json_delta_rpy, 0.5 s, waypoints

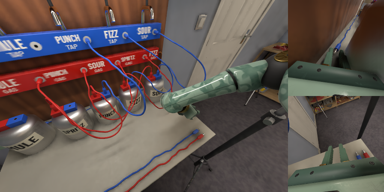R 495 -276 88, 25 -78 -58, -95 -31 0, 20. L 450 578 16, 68 -64 -36, -68 -73 0, 20. Base. Camera 184 -1 492, 72 -1 -69, -2 -100 0

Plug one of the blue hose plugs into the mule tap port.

{"right": {"position": {"x": 0.0, "y": 0.0, "z": -0.1}}, "left": {"position": {"x": 2.9, "y": -2.4, "z": 0.4}, "grip": 0.00}}
